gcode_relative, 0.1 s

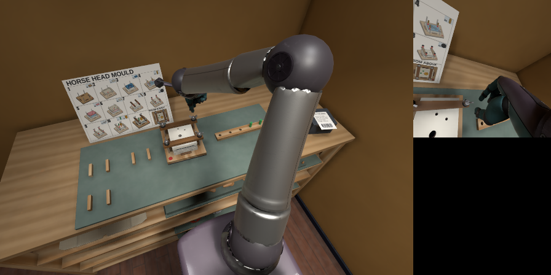R 602 -13 199, -1 -1 -100, 85 -53 0, 7, tips 15 31 124, 16 62 126, 7 44 74, -10 40 66, -21 39 59. Base. Camera 14 129 751, 59 -20 -78, -32 -95 0

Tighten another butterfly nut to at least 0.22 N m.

G91 G1 X-1.0 Y0.5 Z-0.9 A0.5 B-0.2 C3.5 S7.4
